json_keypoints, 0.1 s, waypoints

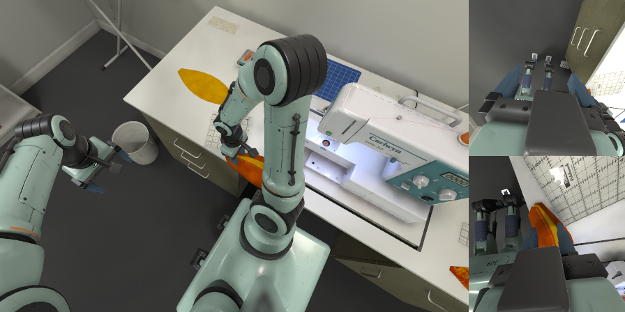R 135 -309 30, -17 0 -99, 1 -100 0, 40. L 363 -22 215, 0 0 -100, 0 -100 0, 94. Camera -14 -48 781, 20 -32 -93, -85 -53 0
{"right": {"points": [155.3, -309.1, 148.1, 134.8, -279.1, 29.9, 135.3, -339.0, 29.8]}, "left": {"points": [362.8, -21.6, 335.2, 362.9, -78.6, 215.2, 362.9, 35.4, 215.2]}}

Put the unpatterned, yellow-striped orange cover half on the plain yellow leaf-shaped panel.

{"right": {"points": [151.2, -308.9, 145.4, 130.6, -278.9, 27.2, 131.1, -338.8, 27.1]}, "left": {"points": [362.8, -21.6, 335.3, 362.8, -78.6, 215.3, 362.8, 35.4, 215.3]}}
